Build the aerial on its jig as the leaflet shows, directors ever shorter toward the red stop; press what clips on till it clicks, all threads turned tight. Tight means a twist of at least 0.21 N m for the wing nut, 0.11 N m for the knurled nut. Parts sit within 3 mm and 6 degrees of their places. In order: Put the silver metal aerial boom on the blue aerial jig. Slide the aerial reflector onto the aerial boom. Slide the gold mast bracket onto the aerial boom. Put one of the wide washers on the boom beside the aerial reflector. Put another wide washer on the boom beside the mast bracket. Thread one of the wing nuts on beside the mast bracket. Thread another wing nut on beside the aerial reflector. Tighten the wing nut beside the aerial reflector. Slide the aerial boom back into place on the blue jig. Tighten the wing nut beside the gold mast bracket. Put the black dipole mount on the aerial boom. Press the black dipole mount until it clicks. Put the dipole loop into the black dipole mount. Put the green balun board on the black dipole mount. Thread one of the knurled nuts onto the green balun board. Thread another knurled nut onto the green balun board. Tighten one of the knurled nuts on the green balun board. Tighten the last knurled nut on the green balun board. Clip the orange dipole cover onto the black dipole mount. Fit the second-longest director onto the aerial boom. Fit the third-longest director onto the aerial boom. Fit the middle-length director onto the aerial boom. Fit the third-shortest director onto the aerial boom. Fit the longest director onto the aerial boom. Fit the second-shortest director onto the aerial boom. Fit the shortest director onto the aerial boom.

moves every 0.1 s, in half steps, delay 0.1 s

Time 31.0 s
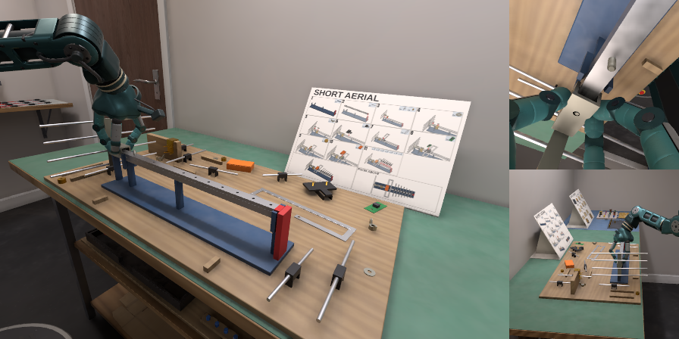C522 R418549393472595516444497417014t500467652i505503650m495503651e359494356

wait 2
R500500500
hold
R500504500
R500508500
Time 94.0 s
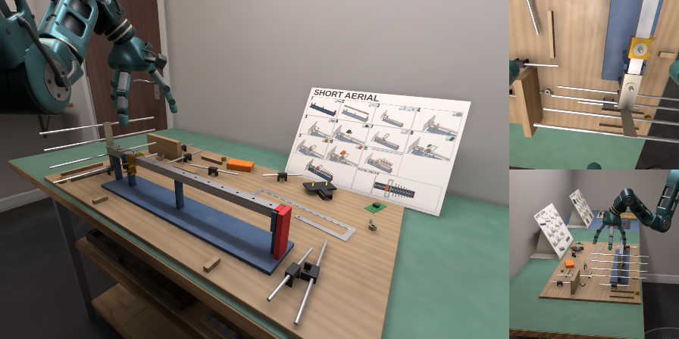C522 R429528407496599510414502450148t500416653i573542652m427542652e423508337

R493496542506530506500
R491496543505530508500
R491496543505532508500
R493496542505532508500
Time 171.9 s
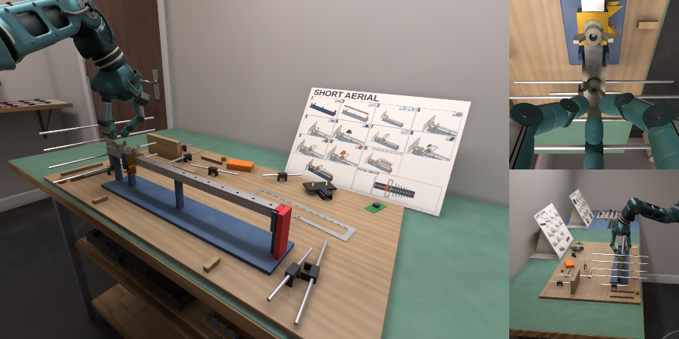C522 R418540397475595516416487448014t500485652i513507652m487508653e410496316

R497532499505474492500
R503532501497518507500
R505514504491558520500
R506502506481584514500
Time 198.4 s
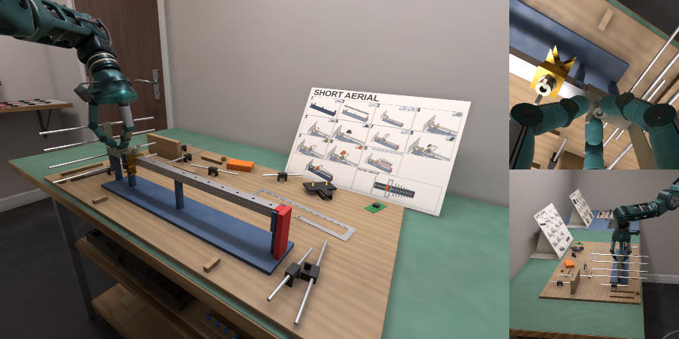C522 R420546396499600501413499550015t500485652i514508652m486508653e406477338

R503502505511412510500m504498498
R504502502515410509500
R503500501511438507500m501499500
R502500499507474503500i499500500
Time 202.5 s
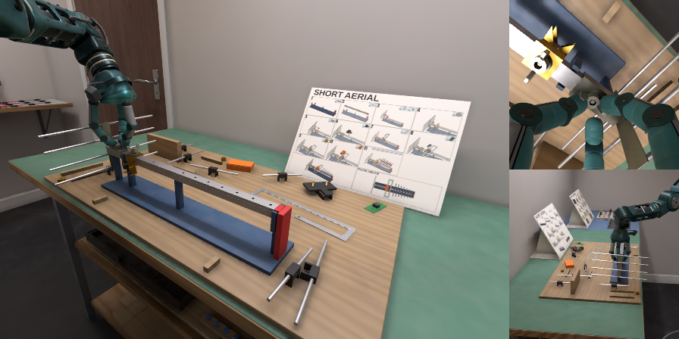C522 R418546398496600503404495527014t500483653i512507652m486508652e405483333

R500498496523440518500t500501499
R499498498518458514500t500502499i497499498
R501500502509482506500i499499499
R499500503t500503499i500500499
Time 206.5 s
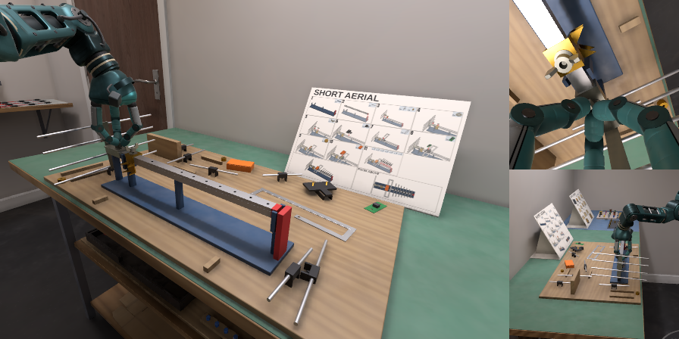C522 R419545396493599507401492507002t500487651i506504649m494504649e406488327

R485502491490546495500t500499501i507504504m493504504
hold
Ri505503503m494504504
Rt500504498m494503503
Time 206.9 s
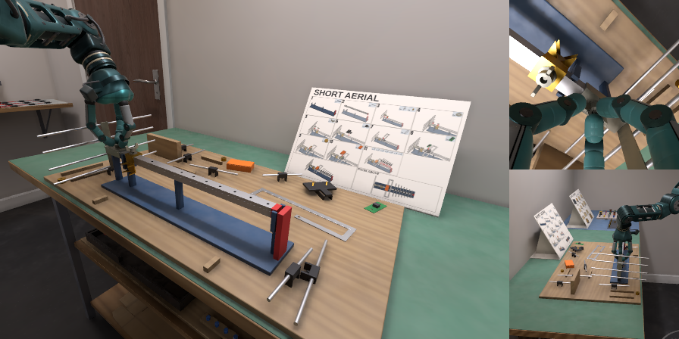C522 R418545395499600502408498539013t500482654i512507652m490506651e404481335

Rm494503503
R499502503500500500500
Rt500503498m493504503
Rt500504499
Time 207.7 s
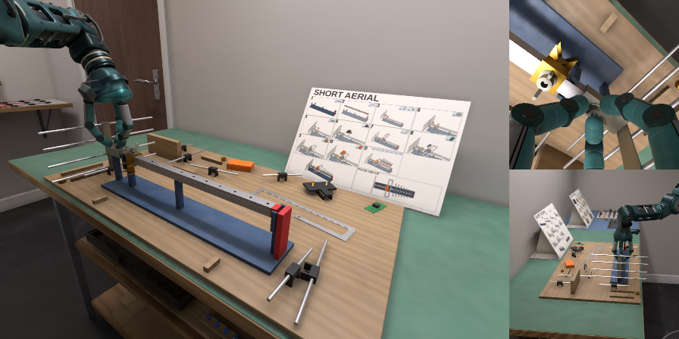C522 R418545395499600502408498539013t500485653i513508653m488507652e404481335

R492508505498500501500
R492510505m492505504
hold
R492510505498500501500m491505504
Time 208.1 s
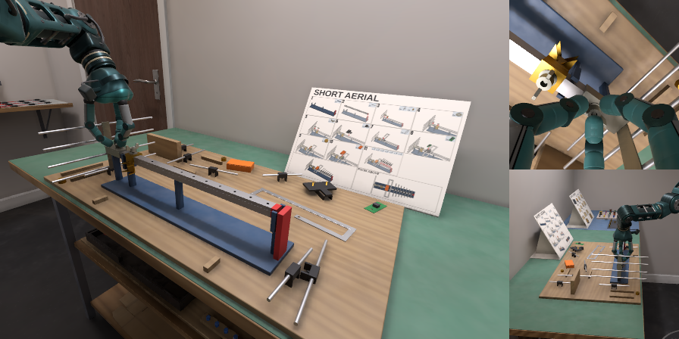C522 R418545395498600502408498540013t500485653i513508653m489506651e404480336

Rm490506504
hold
R492508503m489506505
R492510505503474505500m488507505
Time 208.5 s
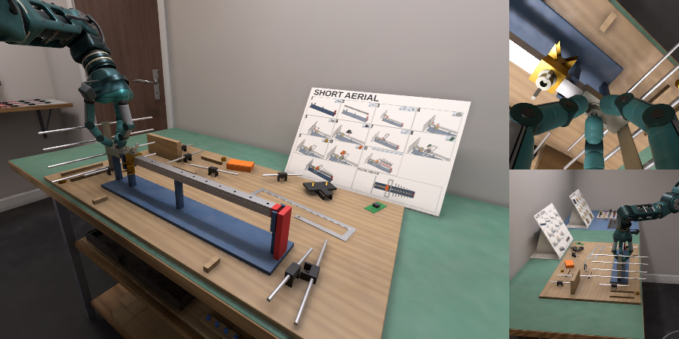C522 R418545395498600501408498540013t500484653i513508653m489506651e404479337

R491510508510438508500
R492510505515414512500m487507506
R494510501516406511500
R494510499513432506500t500503499m487508506
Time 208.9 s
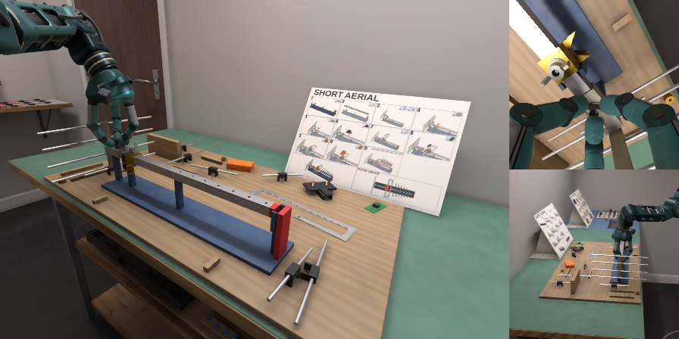C522 R418545396492600506400492506013t500485652i513508653m489506651e405487328

R492510498506468501500t500501500m486508506
Rt500498501
Rm486508506
hold
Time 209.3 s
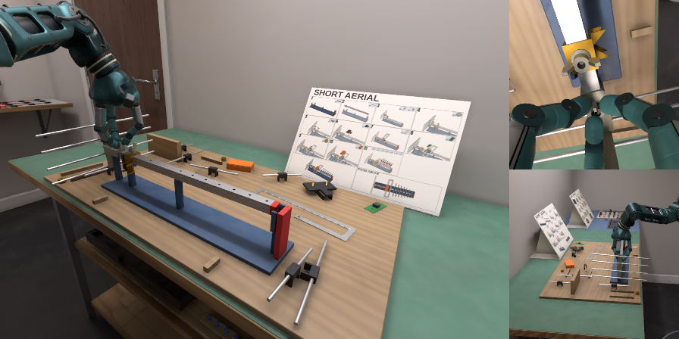C522 R419545397488599509404491475013t500485652i513508653m488507651e407492321

hold
R488492496498496501500m485509506
R488476496499490503500
R489476497503468501500m486508505
R493492497508450497500
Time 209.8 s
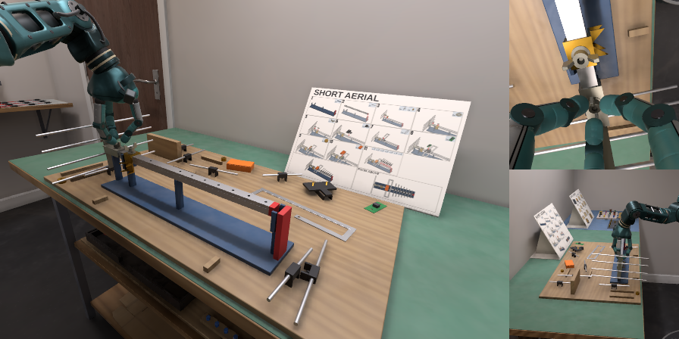C522 R417542396487599509407491466022t500485653i513508653m477513657e407493320

R501516497506462499500m505497498
R502532499503484501500m510494496
R504528500m511494496
R503514498500504500500m509495496
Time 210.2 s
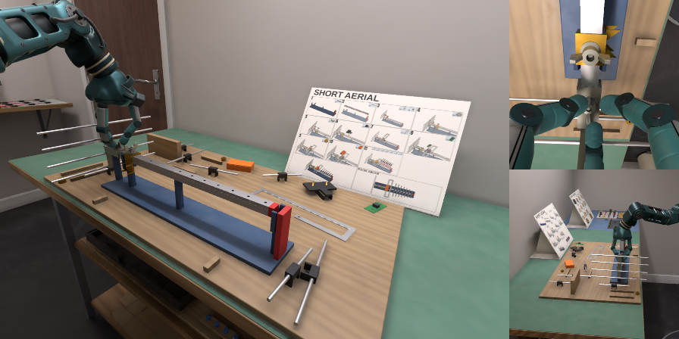C522 R417546396486599509414492449021t500483653i513508653m480512655e408495316

R502504499496526500500m509495496
R500502500491550501500t500502499m509495496
R499500503488562500500t500504498m509495496
R501502502487564499500m509495496
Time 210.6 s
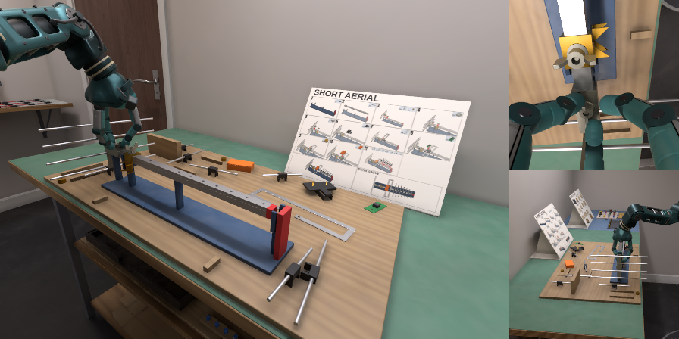C522 R416546396487599508404490474020t500479654i513508653m485509653e407493321

R501502502487566494500t500508497
R499502503485566491500t500509497
R501502502485566491500t500511496m506496496
R503504501485568491500t500512496
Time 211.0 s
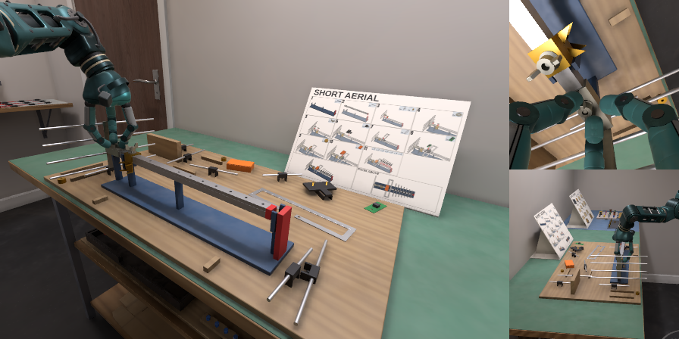C522 R415546397494600505402493517017t500478655i513508653m489506652e404485331

R504502500487568491500t500514495
R506502499490564492500t500515494m503499499
R507502496494544494500t500516493m502499500
Rt500518493m501500501
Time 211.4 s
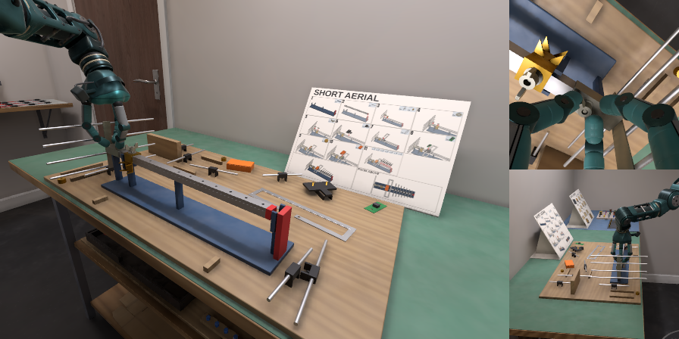C522 R414546398499600501414499551016t500478655i513508653m490506650e403474341

Rt500519492m500500501
R509502492t500520491m499500501
R509502492498500501500t500518491i503501500m496502501
R508502495500474504500t500517491i504502500m494503502
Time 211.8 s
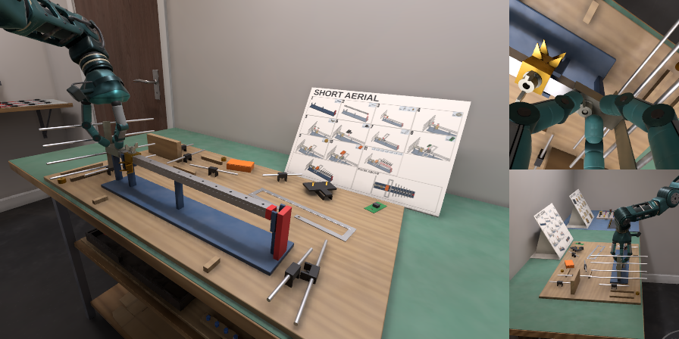C522 R414546398500600501415499552017t500479654i514508653m489506651e403472342

R507502496504446507500t500517491m493504502
R505500497510426508500t500515491m493504502
R506498499515418509500m493504502
R504498500514438508500t500509494m494504502
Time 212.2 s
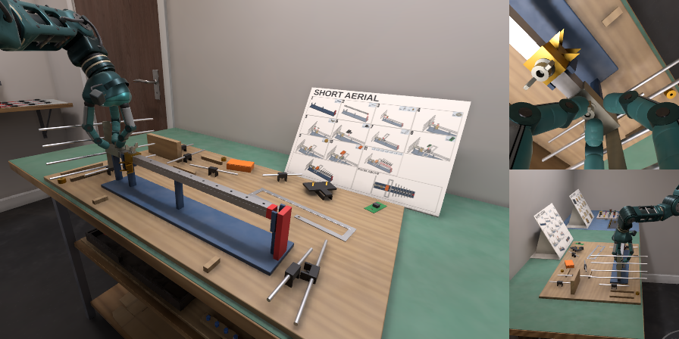C522 R416546397492600505401492506017t500488649i517510653m484510652e405486329

R500498500507470503500t500506497
R497498502t500501500
Rt500498501m500500501
R497500502t500496502m501500500
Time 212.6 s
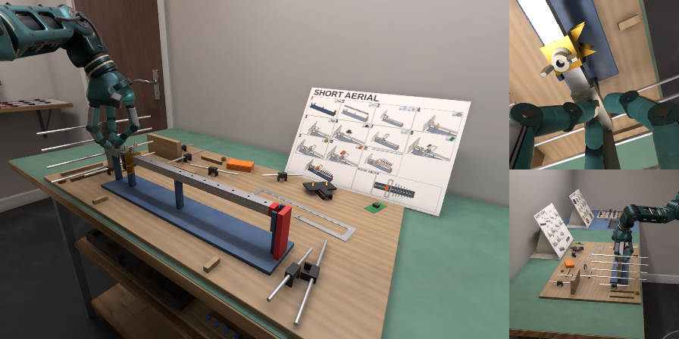C522 R416546397490599506401490493017t500491647i517510653m481511653e406489326

Rt500494503
Rt500492504i501500500
Rt500488504i504502500m495503500
Rt500490502m494503499
Rt500494501m493504500
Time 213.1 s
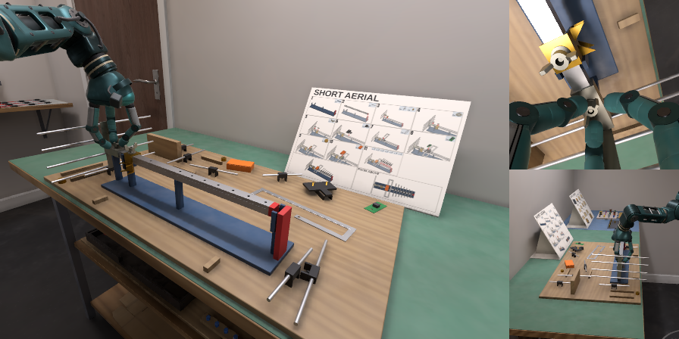C522 R416546397490599507401490493026t500479652i519511653m482510652e406489326

hold
Rm493504501
hold
hold
R499478503
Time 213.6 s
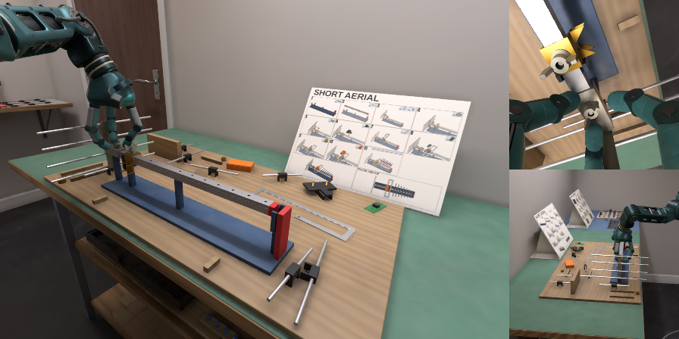C522 R417546397490599507401490493031t500476652i521512653m480512651e406489326

R506458501t500497500i503502500m491505502
R526454496501502497500t500493500i506504500m488507501
R549466488m494503500
R574482479500504496500m500500499
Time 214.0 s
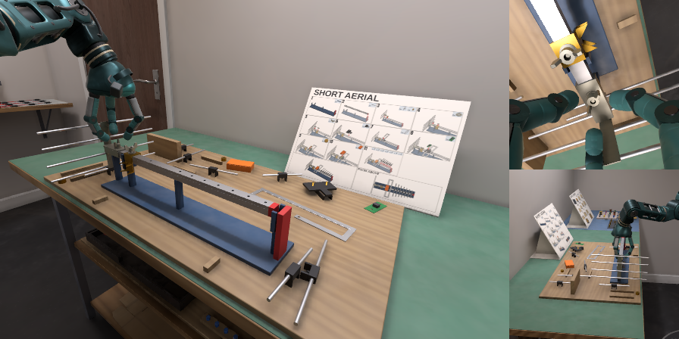C522 R418540397490599507401491493042t500473652i523513653m472516653e407489326

R594494472500504496500m504498500
R604500463500504496500
R609500456499506494500
R612500449499506494500
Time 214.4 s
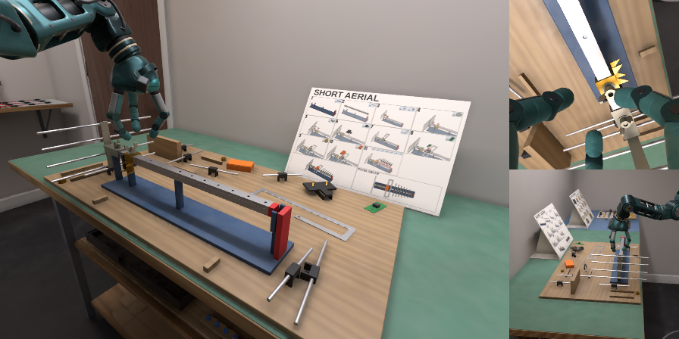C522 R437538391493599507400493496047t500469652i527515653m472516653e414491322

R614500441497506495500
R611500433497506495500
R607500426496506493500
R601500420496506493500
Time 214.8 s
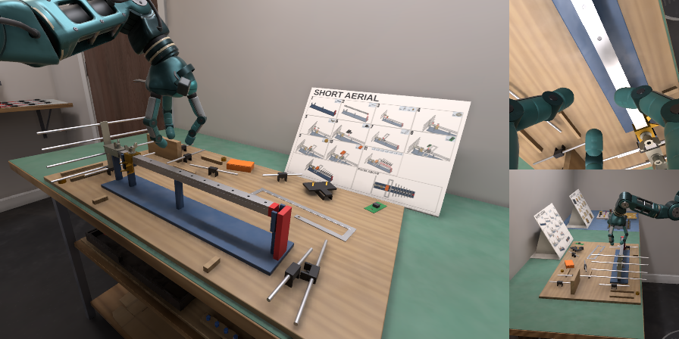C522 R463538378497600505400497501046t500469652i527516653m473516653e424495314

R596502416497506495500
R586512418495504496500
R573524424495504496500
R549538446
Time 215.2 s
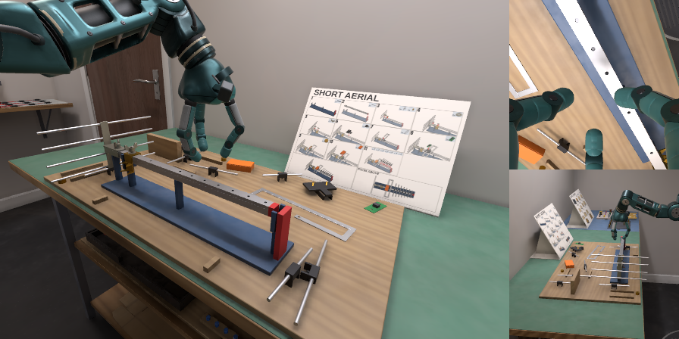C522 R483539361500600503400500504046t500469652i527516653m473516653e429497306

R526546470499502498500
R509534487
hold
hold
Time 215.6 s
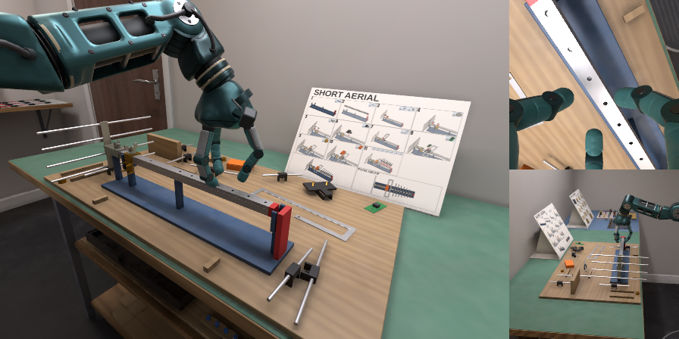C522 R488546355501600502400500506046t500469652i527516653m473516653e430498303

hold
R501512502498500501500
R502524503497498499500
R502528503
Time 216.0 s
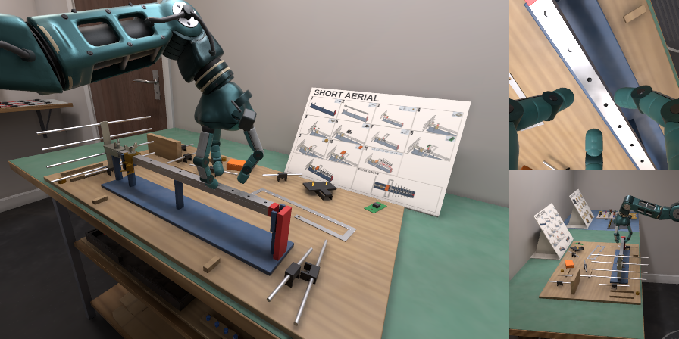C522 R488547355501600501400501506046t500469652i527516653m473516653e430498304

R499524503
R500514500
hold
hold
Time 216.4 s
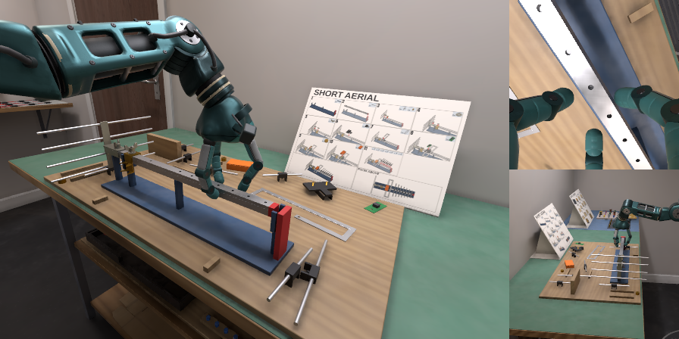C522 R488552356501600500400501505046t500469652i527516653m473516653e430498304

R500500500t500503500i497498500m503498500
Rt500505500i495497500m505497500
Rt500505500
Rt500505500i499499500m505497500
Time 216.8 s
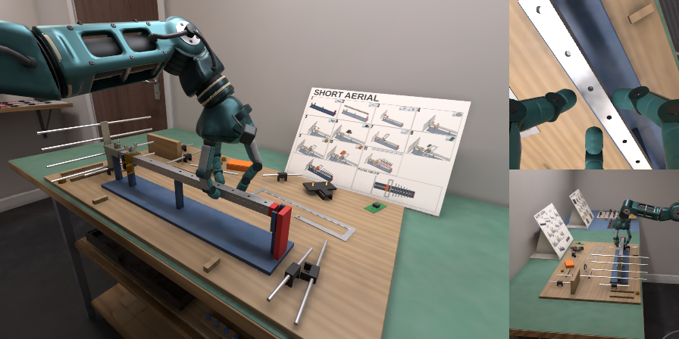C522 R488552355501600501400501505039t500473652i524514653m476514653e430498304

Rt500505500m505497500
R500500500t500505500m505497500
Rt500505500m505497499
Rt500505500m505497499
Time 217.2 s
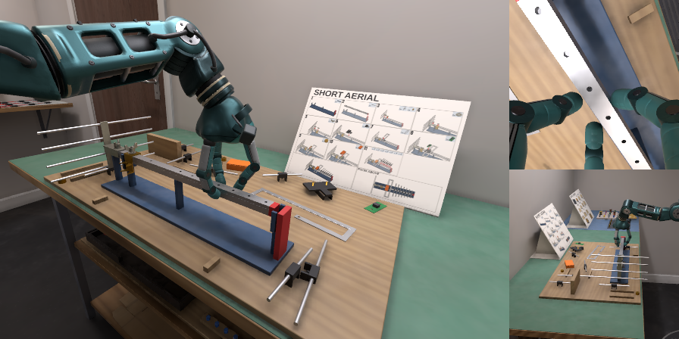C522 R488552355501600501400501505031t500479652i524514653m482511653e430498304

Rt500505500m505497500
Rt500505500
Rt500505500m504498500
Rt500505500m504497500
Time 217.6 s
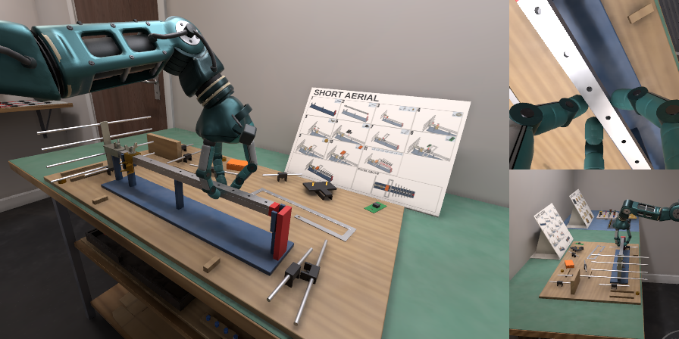C522 R488552355501600501400501505021t500486652i524514653m487507653e430498304

Rt500505500m504497500
Rt500505500m504497500
Rt500505500m505497500
Rt500505500m505497500
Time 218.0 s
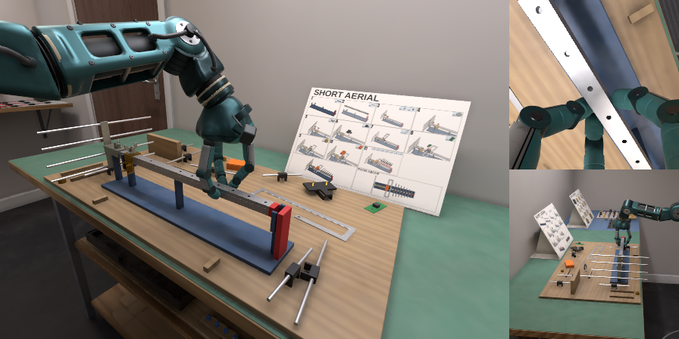C522 R488552355501600501400501505015t500491653i524514653m491505653e430498304

Rt500505497i492495497m506496496
Rt500514491i479488490m518490486
Rt500522484i469482481m528484475
Rt500524483i467481478m529483473
R500498500m529483474
R500490500
R500482500
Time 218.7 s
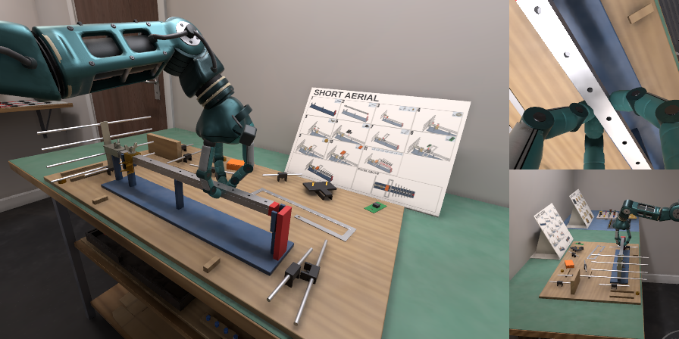C522 R488552355501600500400501505009t500494651i522513652m495503651e430498304

R500480500
R501482502
R506488499499500503500
R511494495
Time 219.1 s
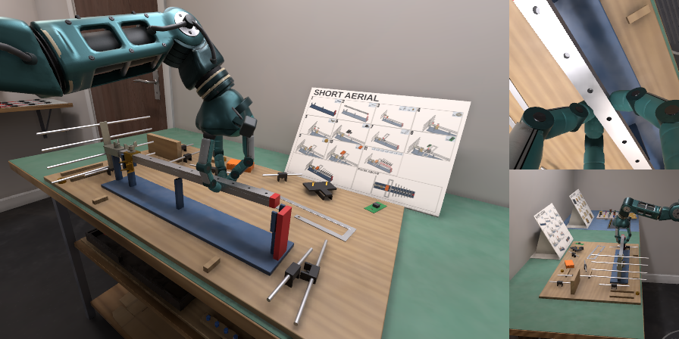C522 R488549355501600501400501505009t500494651i522513652m495503651e430498304

R508500495
R503504498
R502504499
hold
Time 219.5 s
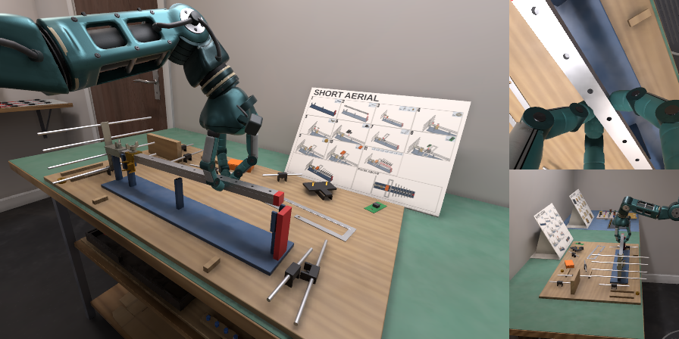C522 R490549355500600500400500505009t500494651i522513652m495503651e431497304

R500502500
R499502498
R499502498
R501502502
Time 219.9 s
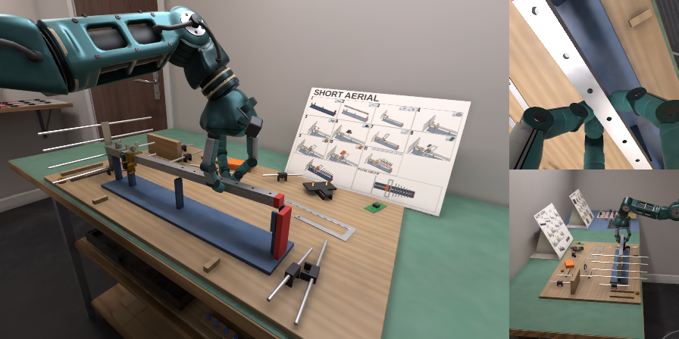C522 R490549355500600500400500505009t500494651i522513652m495503651e431498304

R500502500
R499502498
hold
R501504502
